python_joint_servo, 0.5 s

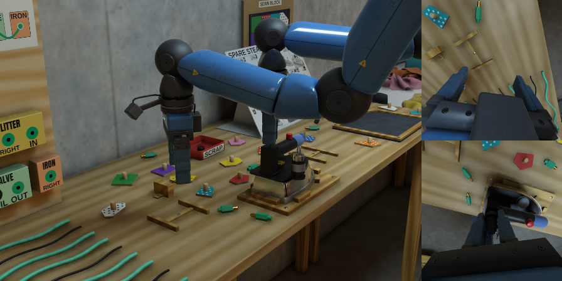R joints -49 38 60 0 -98 -168, 454 214 166, 0 -1 -100, 60 -80 0, 25. L joints 29 19 87 0 -105 -147, 488 442 142, 0 0 -100, -88 48 0, 94. Torso joints 845. Base. Camera -308 1007 536, 73 -60 -33, -64 -77 -2
right.servo_j([-0.855, 0.657, 1.047, -0.002, -1.709, -2.931])
right.gripper.move(0.025)
left.servo_j([0.507, 0.324, 1.515, 0.001, -1.840, -2.573])
left.gripper.move(0.094)
torso.move(0.845)
base.move(0.000, 0.000, 0.000)

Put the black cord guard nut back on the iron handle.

right.servo_j([-0.854, 0.659, 1.011, -0.001, -1.676, -2.931])
right.gripper.move(0.016)
left.servo_j([0.507, 0.326, 1.511, 0.001, -1.839, -2.573])
